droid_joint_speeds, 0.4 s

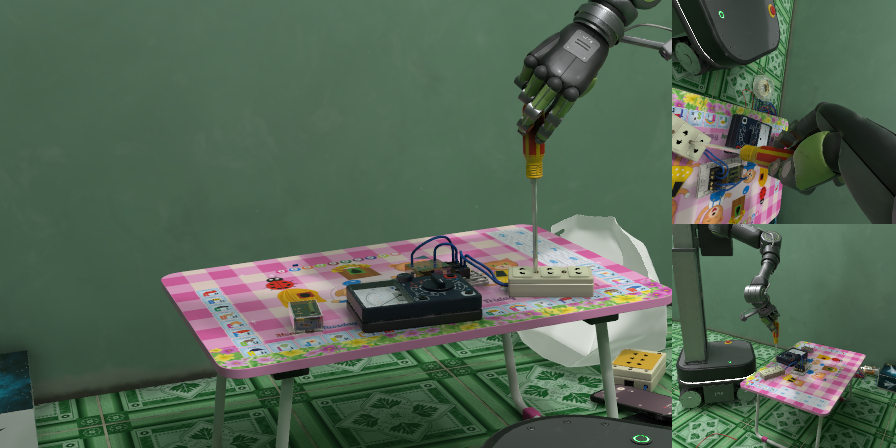R joints 72 23 -51 85 -67 102 -44, 261 -415 513, 55 -6 -83, -2 100 -9, 16, tips 16 36 112, 25 66 113, 2 69 115, -12 46 59, -26 43 54. Torso joints 566. Camera -175 918 766, 47 -85 -26, -88 -47 -5

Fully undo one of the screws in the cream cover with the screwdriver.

[0.24, 0.06, 0.09, 0.24, -0.03, -0.14, 0.06, 0.99, 0.000, 0.000, 0.000, 0.000, 0.000, 0.000, 0.000, 0.000, 0.000, 0.000, 0.000, 0.000, 0.000, 0.000, 0.000, 0.003]
